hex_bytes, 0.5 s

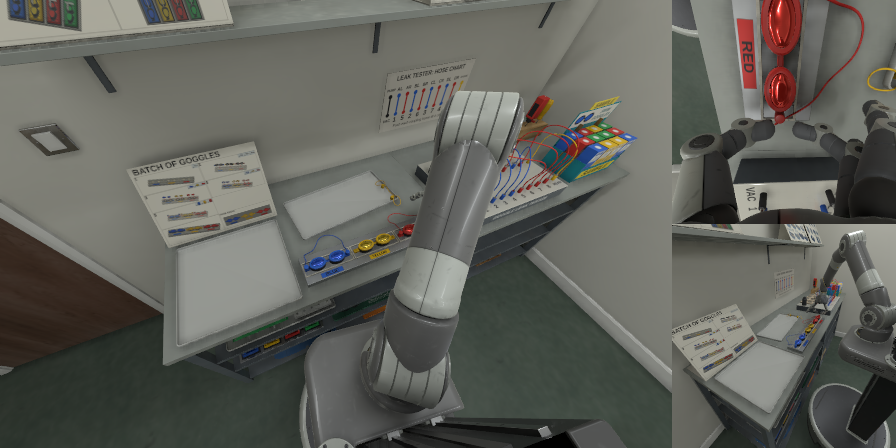R 383 707 607, -2 100 7, -39 -7 92, 21, tips 0 -23 158, 30 108 169, 0 21 161, -30 106 171. Base. Camera 1592, 0 78 62, 100 0 0

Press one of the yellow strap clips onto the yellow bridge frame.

989C806CA8077BAC0EDA180080080080087A7A5800800800800899784800800800
